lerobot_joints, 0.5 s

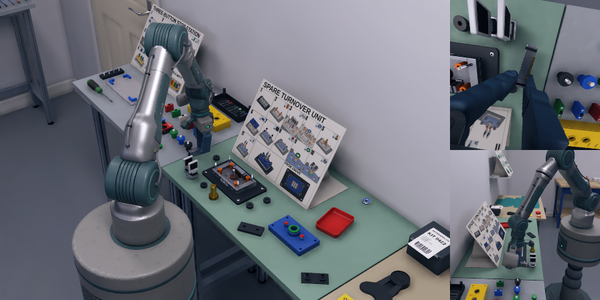R joints -26 43 102 -1 35 48, 529 242 917, -1 -1 -100, 36 93 -1, 15. Torso joints 260. Base. Camera -745 -1081 2218, 59 56 -58, 68 -74 -2
{"j1.pos": -26.1, "j2.pos": 43.5, "j3.pos": 101.9, "j4.pos": -0.9, "j5.pos": 35.1, "j6.pos": 48.0, "grip.pos": 17, "t1.pos": 259.9, "forward.pos": 0.0, "left.pos": 0.0, "turn_left.pos": 0.0}

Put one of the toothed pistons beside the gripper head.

{"j1.pos": -26.7, "j2.pos": 48.2, "j3.pos": 100.5, "j4.pos": -0.3, "j5.pos": 31.3, "j6.pos": 39.4, "grip.pos": 0, "t1.pos": 260.0, "forward.pos": 0.0, "left.pos": -0.1, "turn_left.pos": 0.0}
